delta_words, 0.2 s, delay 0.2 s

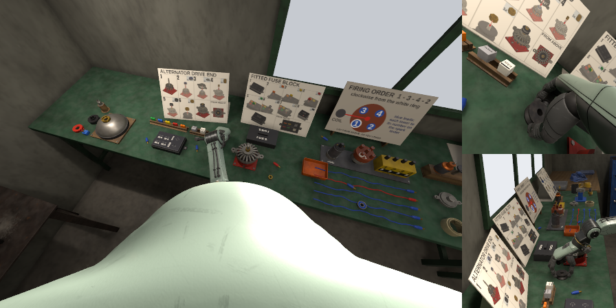R -61 899 595, 1 100 3, 27 -3 96, 45, tips 20 24 148, 31 88 150, 8 88 150, -13 52 67. Camera 918, 0 87 50, 100 0 0

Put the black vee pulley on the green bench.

R right 1 tipaway 0 open 9t500494500i500506500m500507500r500500501
